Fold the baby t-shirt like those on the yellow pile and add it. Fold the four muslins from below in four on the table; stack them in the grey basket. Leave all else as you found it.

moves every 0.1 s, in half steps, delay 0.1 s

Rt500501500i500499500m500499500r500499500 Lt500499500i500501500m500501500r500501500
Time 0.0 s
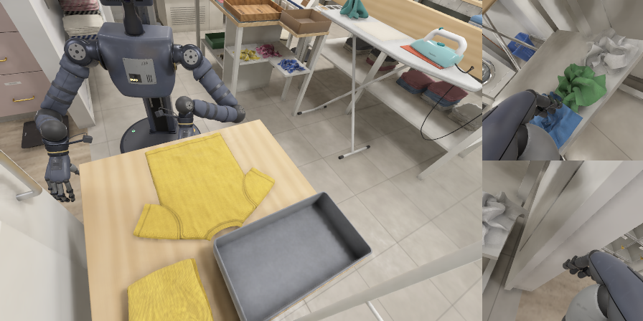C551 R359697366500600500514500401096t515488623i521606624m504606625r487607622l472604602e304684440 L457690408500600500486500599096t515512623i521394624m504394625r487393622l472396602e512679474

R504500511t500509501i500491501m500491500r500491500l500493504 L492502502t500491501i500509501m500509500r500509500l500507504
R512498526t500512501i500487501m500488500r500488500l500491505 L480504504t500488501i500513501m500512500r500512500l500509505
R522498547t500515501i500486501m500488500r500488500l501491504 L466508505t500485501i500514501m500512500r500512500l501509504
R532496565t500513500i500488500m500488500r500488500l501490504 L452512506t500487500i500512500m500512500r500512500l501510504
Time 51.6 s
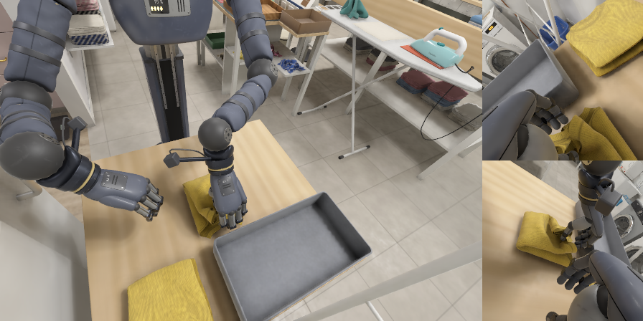C551 R452619312500600500599500512040t515519624i521574625m504574625r487575621l472577609e379593362 L499633316498600506458494591041t515481624i521426625m504426625r487427622l472426609e524586409

L502500498487500495500
L502500498487500495500
L501500496487500495500
L502502498486500493500
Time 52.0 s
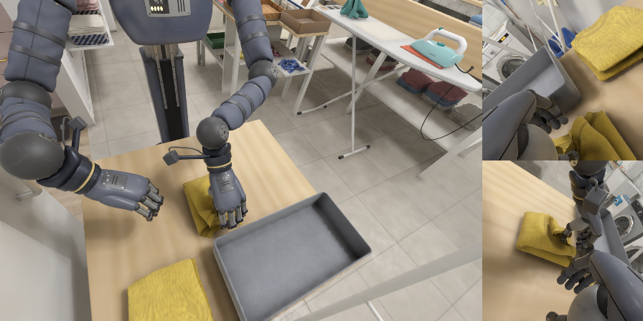C551 R452619312500600500599500512040t515519624i521574625m504574625r487575621l472577609e379593362 L500634315502600496459505591039t515480624i521427625m504426625r487426621l472424609e525589412

L500500498487500495500
hold
L500500500498500498500
hold
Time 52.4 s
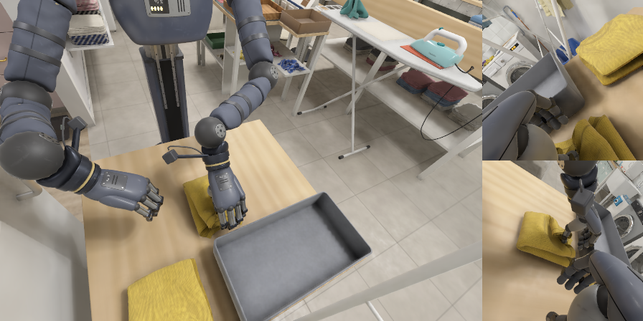C551 R452619312500600500599500512040t515519624i521574625m504574625r487575621l472577609e379593362 L500634314505599488459513590039t515480624i521427625m504426625r487426621l472424609e526590414

hold
R500500502500496500500t500497500i500503500m500503500r500503500l500503500 L500478502500504500500
R501500506500492500500 L503454505500506500500
R504500511500484500500 L506442509500510500500
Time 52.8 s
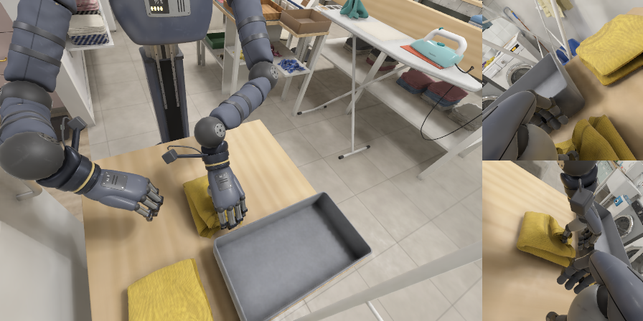C551 R452619312500600500599500513041t515519624i521575625m504575625r487575621l472577609e379593362 L500632314506599487460514590039t515480624i521427625m504426625r487426621l472424609e526590414

R507500515500478500500 L510446516502516502500e542482506
R510500518498472502500 L520456527502522502500
R512500520498470502500 L528470537502526500500
R517500521498470502500 L536476548502526500500
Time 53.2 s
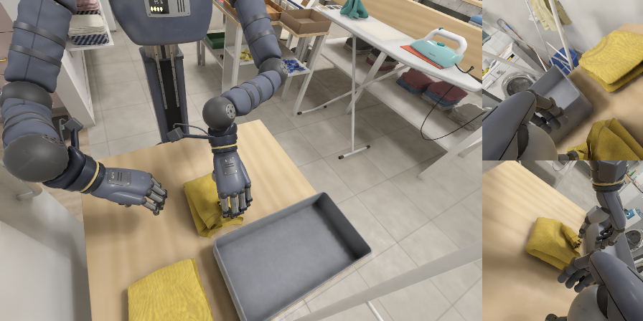C551 R453619315499600499596501528046t515516624i521577625m504577625r487578621l472579609e381592360 L502621317504599487470513594039t515480624i521427625m504426625r487426621l472424609e535587416

R517500523499470504500 L544480556502526502500
R517500523497468505500 L549484561504528501500
R519502523496468503500 L552486565504528501500
R521504524498470502500 L552488565502528502500
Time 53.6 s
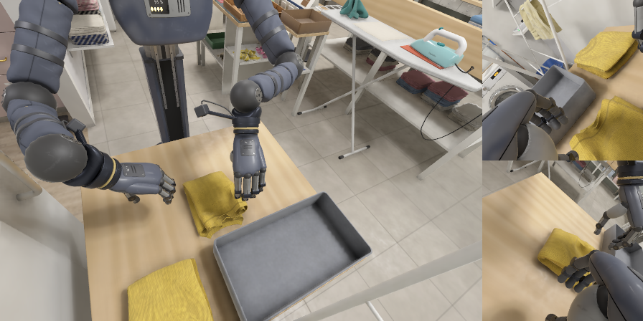C551 R457619319497600497587504549046t515516624i521577625m504577625r487578621l472579609e385591358 L511617329502599488490512599039t515480624i521427625m504426625r487426621l472424609e549585427

R519502525499470504500 L550490563502528500500e563470569
R519502525499470504500 L547492558504526499500
R521502522498470502500 L541494551504526501500
R521502522496468503500 L533498542502524502500
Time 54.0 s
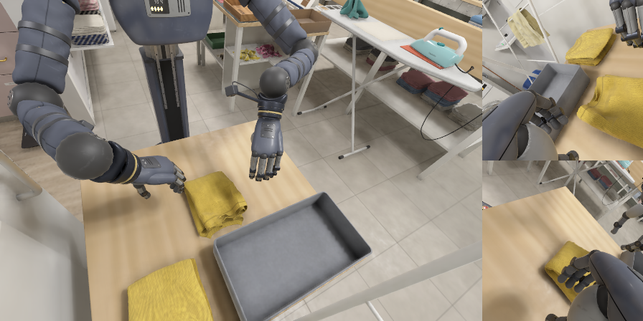C551 R461620324495600495574507567046t515516624i521577625m504577625r487578621l472579609e390589356 L521614342500599490510510599039t515480624i521427625m504426625r487426621l472424609e562580442

R521502520496468503500e522486489 L525498534500522502500
R521504520496470503500e517480484 L520500527500518502500
R521504520496470501500e518484486 L515500521498516500500
R521504522496470501500e518484488 L512500520498514500500
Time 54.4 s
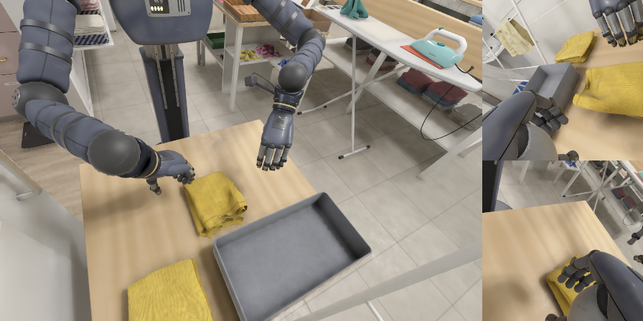C551 R465620329495599491556510582046t515516624i521577625m504577625r487578621l472579609e395586354 L527614350497600491526510596039t515480624i521427625m504426625r487426621l472424609e568575451

R523504522494470501500e518480486 L512500520498512502500
R523504522494470501500e522482487 L514500518498512502500
R523504522496470501500e522484489 L511502516496512503500
R523506522496470501500e524480487 L511500514496512501500
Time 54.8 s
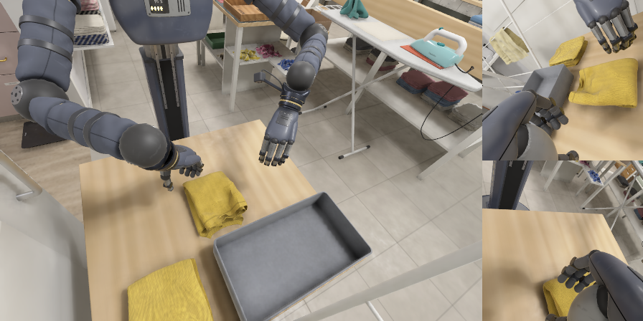C551 R470621333496599486535514592046t515516624i521577625m504577625r487578621l472579609e399583351 L530614354495599489535512593039t515480624i521427625m504426625r487426621l472424609e570573456

R523508522494470501500 L509500514498514500500
R522506520494468501500 L509500514498514500500
R522506518494468501500e527486494 L509500514496512503500
R520506518496470501500e524478489 L509500514496512503500
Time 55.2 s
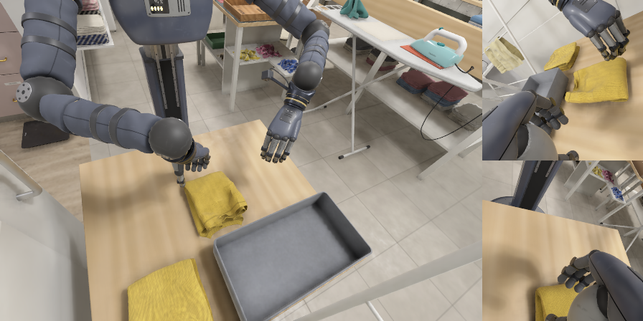C551 R475623338499598482513518597046t515516624i521577625m504577625r487578621l472579609e405580350 L532614357494599487544514589039t515480624i521427625m504426625r487426621l472424609e571571459

R518508517496470501500e523482493 L507500513498512500500
R515510515496470501500 L507500513498514500500
R515510513496470501500 L507500513496514503500
R513512514496470501500e522488498 L507500513495514505500
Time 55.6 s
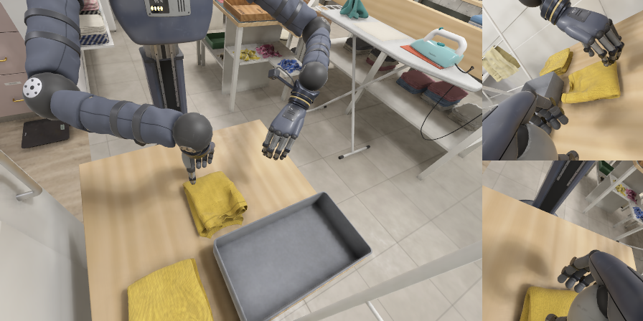C551 R480625341503598479490521597046t515516624i521577625m504577625r487578621l472579609e410577348 L534614360492599486552516584039t515480624i521427625m504426625r487426621l472424609e572570462

R513514512496468501500e519482494 L507500513493516506500
R510516508498468500500e518486496 L507500513493518506500
R508518509500470500500 L504500511493518506500
R506514507500476498500 L502500510495514505500
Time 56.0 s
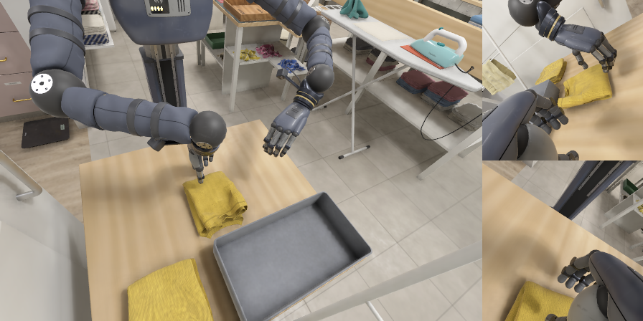C551 R482628343507597478468524592046t515516624i521577625m504577625r487578621l472579609e415574348 L535614363486597483561522576039t515480624i521427625m504426625r487426621l472424609e573570465

R503510505498484498500 L502500508496510503500
L501500504498506500500
R500500500500498500500
hold
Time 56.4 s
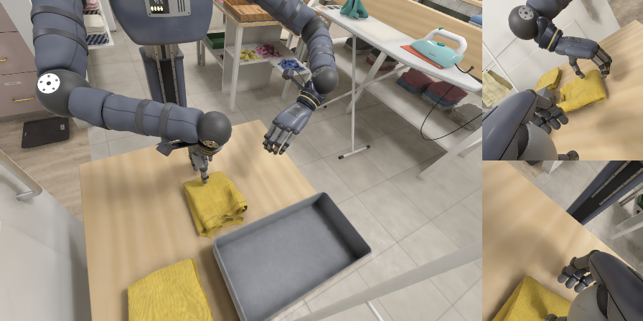C551 R483630345511597478457525587046t515516624i521577625m504577625r487578621l472579609e416574348 L535614364482597481567526570039t515480624i521427625m504426625r487426621l472424609e572571467

R500500500
hold
R500506502
R502510502e504492497
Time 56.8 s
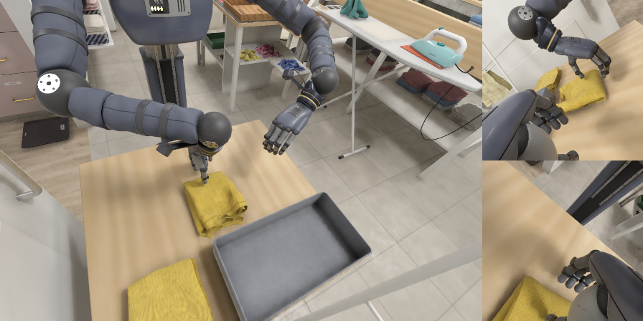C551 R483630344511597478457524587046t515516624i521577625m504577625r487578621l472579609e416574348 L535614364482597481567526570039t515480624i521427625m504426625r487426621l472424609e572571466

R504518499e505488495
R504522499e506494499
R504524501e507504503
R504522501
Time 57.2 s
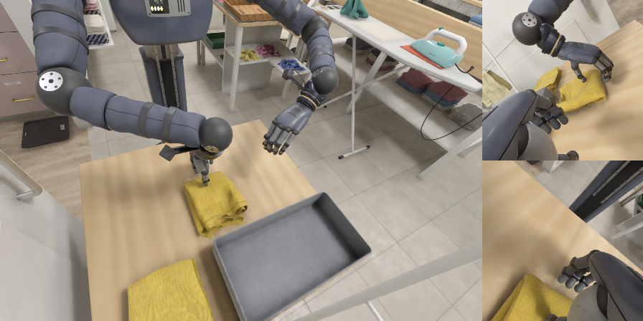C551 R484634345511597478457524587046t515516624i521577625m504577625r487578621l472579609e417573348 L535614364482597481567526570039t515480624i521427625m504426625r487426621l472424609e572571466

R504524501
R504524499
R504518501
R502512502
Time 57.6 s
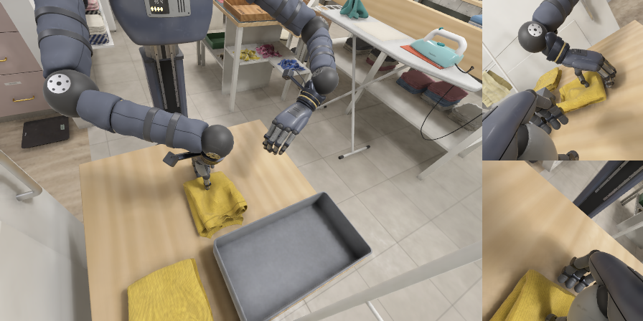C551 R485639345511597478457524587046t515516624i521577625m504577625r487578621l472579609e419575349 L535614364482597481567526570039t515480624i521427625m504426625r487426621l472424609e572571466

hold
hold
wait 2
R502506498t500506500i500496500m500495500r500495500l501495500
R503506495
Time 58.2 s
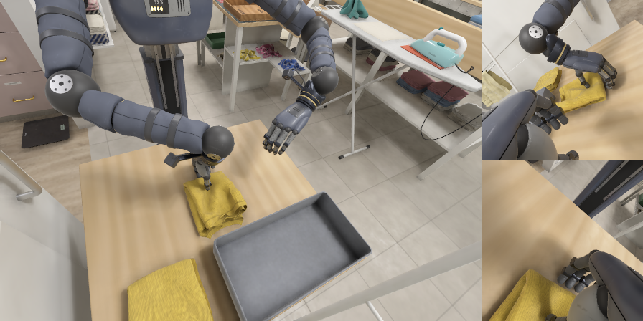C551 R485640345511597479456524587045t515516624i521576625m504577625r487578621l472579609e420575350 L535614364483597481567526570039t515480624i521427625m504426625r487426621l472424609e572571466

R503508493m500495500r500495500l500495500
R502506491t500504500i500496500m500495500r500495500l500495500
R502506491t500504500m500495500r500495500l500495500
R502506491t500504500i500497500m500495500r500495500l500495500 L500500498
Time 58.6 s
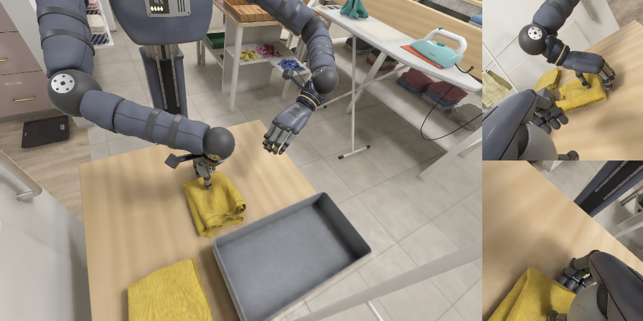C551 R486640344511597479456524587035t515522624i521572625m504571625r487571621l472573609e420575350 L535614365482597481567526570039t515480624i521427625m504426625r487426621l472424609e572571466

R503504493t500504500i500497501m500495500r500495500l500495500
R503504493t500504500m500495500r500495500l500495500
R503504493t499505500i500496500m500495500r500495500l500495500
R501506494t499505500i500494500m500495500r500495500l500495500
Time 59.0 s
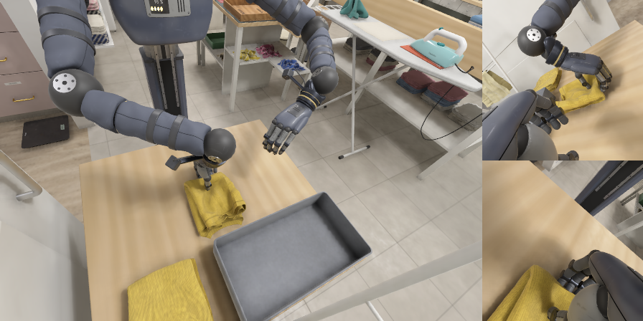C551 R486640343511597479456524587025t516526625i521568626m504565625r487565621l472566609e421575350 L535614364482597481567526570039t515480624i521427625m504426625r487426621l472424609e572571466

R501506494t500505500m500495500r500495500l500495500
R503504493t500505500i500495500m500495500r500495500l500495500
R503504493t500506500i500495500m500495500r500495500l500495500
R503504493t500507500i500494500m500494500r500495500l500495500
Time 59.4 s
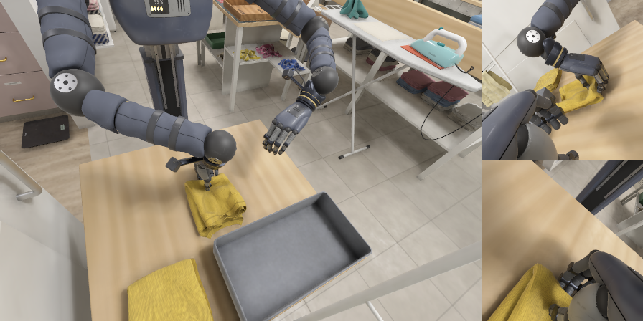C551 R487640342511597478457524587016t515530625i521562626m504559626r487559622l472560609e422574350 L535614364482597481567526570039t515480624i521427625m504426625r487426621l472424609e572571466

Rt500508499i500494499m500494499r500495500l500495500
Rt500503499i500493499m500493499r500495500l500495500
Ri500493499m500493499r500494500l500495500
Ri500493500m500493499r500494500l501495500
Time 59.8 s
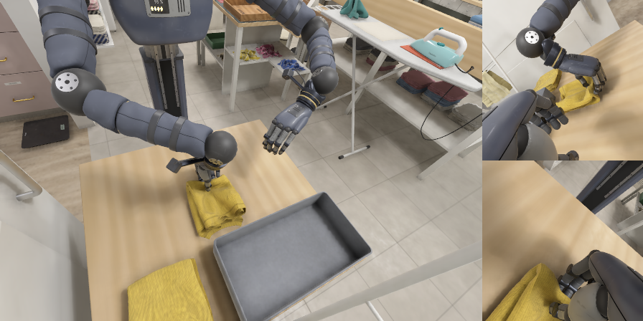C551 R487640342511597478457525587010t515532626i521559626m504556626r487554622l472554609e422574350 L535614364482597481567526570039t515480624i521427625m504426625r487426621l472424609e572571466

Ri500493499m501493499
Ri499492498
Rt501516496i499492497m501495497
Rt503532489i498485494m501492495
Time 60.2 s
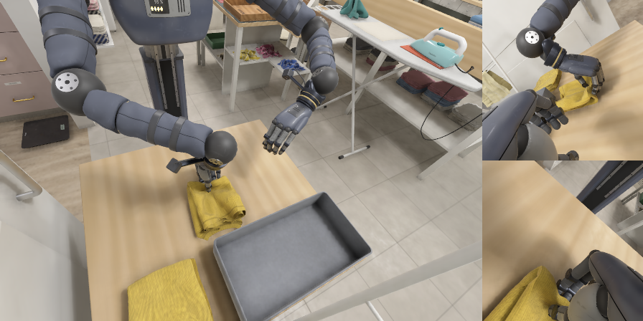C551 R487640342511597478457525587007t515529626i522552626m504550627r487548622l473549609e422574350 L535614364482597481567526570039t515480624i521427625m504426625r487426621l472424609e572571466

Rt505544479i498478489m501488493
Rt506544477i498476488m501487493
Rt505543476m501486492
Ri498474487
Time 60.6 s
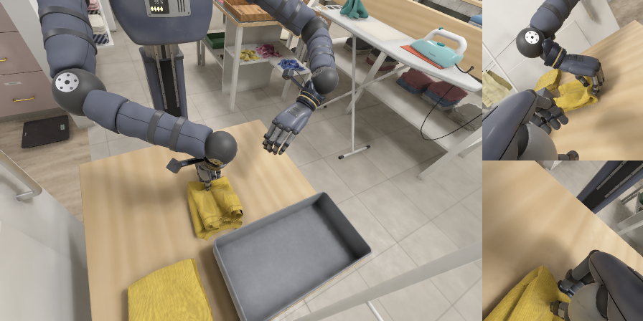C551 R487640341511597478457525587001t516535625i520552626m502549626r487548622l473549609e422574350 L535614364482597481567526570039t515480624i521427625m504426625r487426621l472424609e572571466

Rt505542477m503486492
hold
hold
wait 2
R498486498498502500500
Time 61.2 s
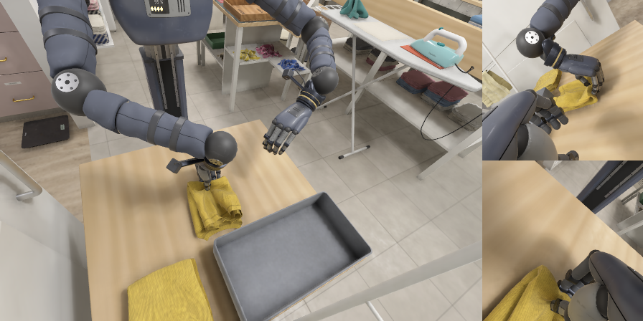C551 R487640341511597478457525587000t516536624i521553626m503550626r487548622l473549609e423574350 L535614364482597481567526570039t515480624i521427625m504426625r487426621l472424609e572571466

R500466498496504499500
R501442496491506496500
R501426496489506494500
R501424496487506495500
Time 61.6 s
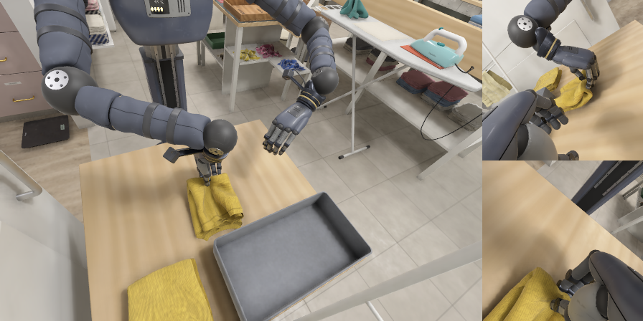C551 R488631341512596473460530587000t516537624i521553626m503549626r487547622l473549609e420572348 L535614364482597481567526570039t515480624i521427625m504426625r487426621l472424609e572571466

R501426496487508495500i497472486
R503432495491516496500
R505434493496524499500e498470488
R504436491500530500500e502470489
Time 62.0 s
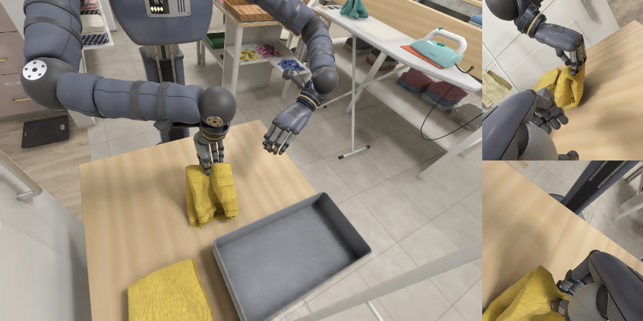C551 R488616339513593465469538587000t516537624i521553626m503549626r487547622l473549609e417566345 L535614364482597481567526570039t515480624i521427625m504426625r487426621l472424609e572571466

R504436491500530500500e502472491
R505442493500530500500e503478493
R505446493500530500500e503478493
R504456491500532500500e501480494
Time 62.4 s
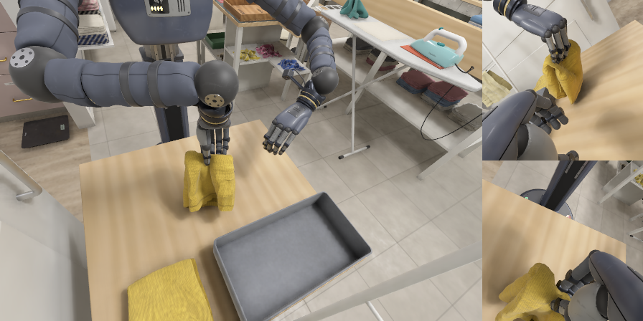C551 R489603338504593463489538592000t516537624i521553626m503549626r487547622l473549609e417561343 L535614364482597481567526570039t515480624i521427625m504426625r487426621l472424609e572571466

R502464491500532500500
R502472491502530500500
R502478489504528497500
R502482489505530495500
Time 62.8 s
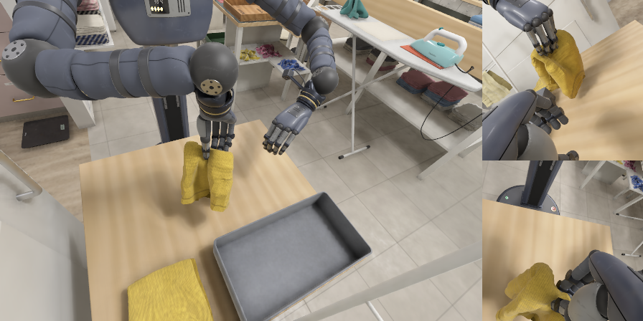C551 R489595336496593464510537592000t516537624i521553626m503549626r487547622l473549609e417557342 L535614364482597481567526570039t515480624i521427625m504426625r487426621l472424609e572571466

R502484491507530494500
R502486491507530494500
R502486489505530497500
R500486490505530497500
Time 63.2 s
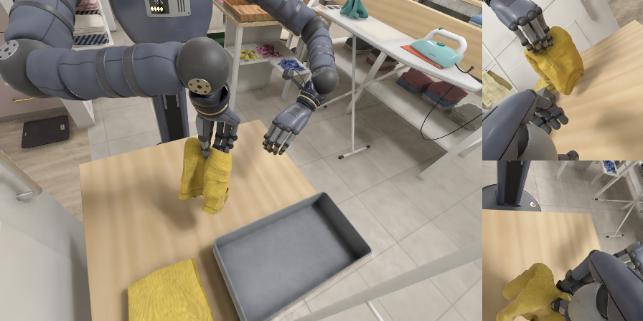C551 R490592334492595470532531589000t515538624i521553626m503550626r487547622l473549609e416557341 L535614364482597481567526570039t515480624i521427625m504426625r487426621l472424609e572571466

R500486490505528495500
R500488492505528495500
R500488492505530495500
R500488490505530497500
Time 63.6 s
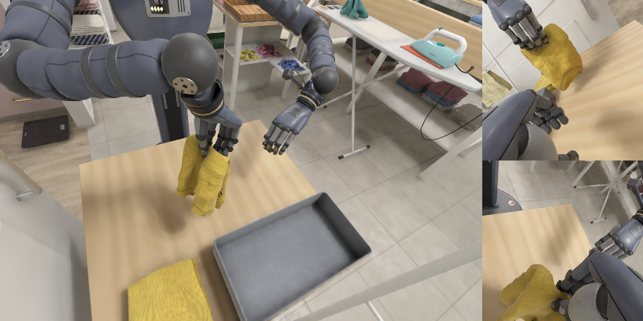C551 R490589332489596476552526581000t515538624i522553626m503550627r487547622l473549609e413557341 L535614364482597481567526570039t515480624i521427625m504426625r487426621l472424609e572571466

R500490490505530497500
R500492490507530494500
R498494490507530494500
R498494490505530497500
